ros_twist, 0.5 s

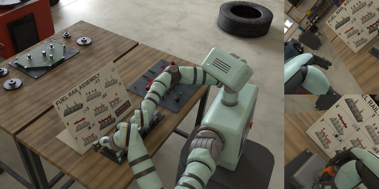R 441 200 91, 0 2 -100, 99 -10 0, 26, tips 13 18 104, 20 57 104, 4 57 104. L 357 424 273, 0 0 -100, -100 0 0, 81, tips 13 10 103, 18 -89 104, 3 -89 105. Base. Camera -67 970 1170, 35 -67 -66, -87 -49 3

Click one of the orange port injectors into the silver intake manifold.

right_twist: {linear: {x: 0.001, y: 0.001, z: 0.023}, angular: {x: 0.02, y: -0.02, z: -0.01}}
right_gripper: {position: 0.031}
right_thumb: {thumb_x: -0.007, thumb_y: -0.066, thumb_z: 0.021}
right_index: {index_x: 0.005, index_y: 0.035, index_z: 0.009}
right_middle: {middle_x: -0.001, middle_y: 0.030, middle_z: 0.010}
left_twist: {linear: {x: 0.002, y: 0.001, z: -0.001}, angular: {x: 0.00, y: 0.00, z: 0.00}}
left_gripper: {position: 0.081}
left_thumb: {thumb_x: 0.000, thumb_y: 0.000, thumb_z: 0.000}
left_index: {index_x: 0.000, index_y: 0.000, index_z: 0.000}
left_middle: {middle_x: 0.000, middle_y: 0.000, middle_z: 0.000}
cmd_vel: {linear: {x: 0.000, y: 0.000}, angular: {z: 0.000}}
